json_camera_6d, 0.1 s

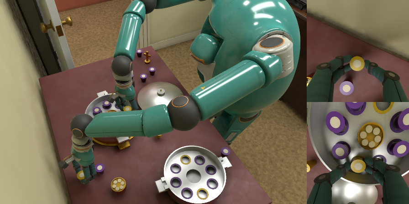R -106 30 1058, 1 66 76, -75 -50 44, 31, tips 0 -25 146, 12 24 147, -12 22 147. L -249 253 894, -18 78 60, -73 -51 45, 25, tips 0 21 146, 12 -22 146, -12 -20 147. Base. Camera 1680, 0 -66 -75
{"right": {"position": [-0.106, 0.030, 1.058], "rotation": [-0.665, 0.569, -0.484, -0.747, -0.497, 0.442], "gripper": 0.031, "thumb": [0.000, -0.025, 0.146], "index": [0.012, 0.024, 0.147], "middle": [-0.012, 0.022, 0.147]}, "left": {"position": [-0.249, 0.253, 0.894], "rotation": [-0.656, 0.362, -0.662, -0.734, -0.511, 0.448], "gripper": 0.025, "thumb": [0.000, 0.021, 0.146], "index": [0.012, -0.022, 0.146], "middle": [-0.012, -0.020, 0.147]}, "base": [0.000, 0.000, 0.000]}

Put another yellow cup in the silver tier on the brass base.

{"right": {"position": [-0.106, 0.025, 1.053], "rotation": [-0.665, 0.568, -0.484, -0.746, -0.497, 0.442], "gripper": 0.035, "thumb": [0.000, -0.027, 0.146], "index": [0.012, 0.024, 0.147], "middle": [-0.012, 0.026, 0.147]}, "left": {"position": [-0.248, 0.229, 0.882], "rotation": [-0.656, 0.362, -0.663, -0.734, -0.511, 0.447], "gripper": 0.010, "thumb": [0.000, 0.017, 0.145], "index": [0.012, -0.018, 0.146], "middle": [-0.012, -0.016, 0.146]}, "base": [0.000, 0.000, 0.000]}
